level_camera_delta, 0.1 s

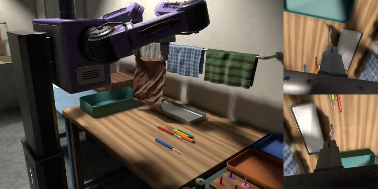R 105 204 1149, 1 100 0, -79 0 -61, 2. L -28 204 1321, 0 100 0, 80 0 61, 2. Base. Camera 536, 0 32 95, 100 1 0

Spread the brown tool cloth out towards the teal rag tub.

R500500500500500500502 L500500500500500500501 B500500500
